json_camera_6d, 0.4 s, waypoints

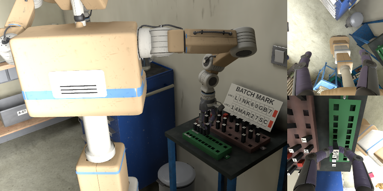R 293 140 1430, 7 90 44, -82 30 -48, 7, tips 0 -11 145, 0 12 146. L -271 -210 1554, 7 90 44, 99 -3 -11, 126, tips 0 75 146, 0 -74 147. Base. Camera 859, -8 -90 -44
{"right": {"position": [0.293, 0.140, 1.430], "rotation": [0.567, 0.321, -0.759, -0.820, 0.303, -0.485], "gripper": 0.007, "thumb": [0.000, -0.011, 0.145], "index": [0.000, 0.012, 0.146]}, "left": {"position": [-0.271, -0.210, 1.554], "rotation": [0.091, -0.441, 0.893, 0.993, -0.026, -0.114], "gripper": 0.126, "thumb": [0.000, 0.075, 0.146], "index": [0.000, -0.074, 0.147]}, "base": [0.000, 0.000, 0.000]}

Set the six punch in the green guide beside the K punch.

{"right": {"position": [0.294, 0.157, 1.440], "rotation": [0.567, 0.321, -0.758, -0.820, 0.303, -0.485], "gripper": 0.000, "thumb": [0.000, 0.019, 0.125], "index": [0.000, -0.032, 0.113]}, "left": {"position": [-0.271, -0.210, 1.555], "rotation": [0.091, -0.439, 0.894, 0.993, -0.027, -0.114], "gripper": 0.126, "thumb": [0.000, 0.075, 0.146], "index": [0.000, -0.074, 0.147]}, "base": [0.000, 0.000, 0.000]}
